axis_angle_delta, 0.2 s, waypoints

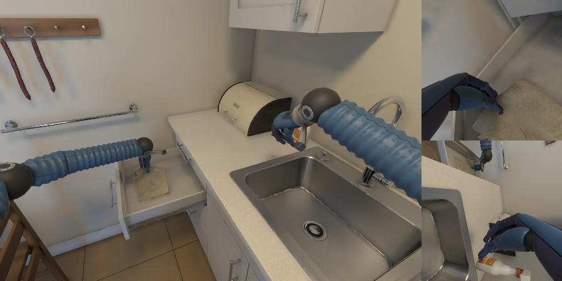R 910 -205 1087, 47 -24 -85, 45 89 0, 18, tips 15 25 144, 23 58 142, 6 58 142, -11 58 138. L 970 497 712, -7 4 -100, -71 -71 2, 1, tips 15 -35 144, 23 -51 142, 6 -51 142, -11 -47 138. Camera 241 -167 1457, 80 31 -51, 36 -93 0

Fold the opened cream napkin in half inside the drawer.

right position: 0.0 0.0 0.0; gripper: 1.8; thumb: -0.1 -0.1 0.0; index: 0.0 0.0 0.0; middle: 0.0 0.0 0.0; ring: 0.0 0.0 0.0
left position: 1.1 1.1 -1.4; rotation: -1.00 -0.07 -0.01 0.7; gripper: 0.0; thumb: 0.1 -1.3 -0.1; index: -0.2 0.7 -0.3; middle: 0.1 0.4 -0.1; ring: 0.0 0.0 -0.1
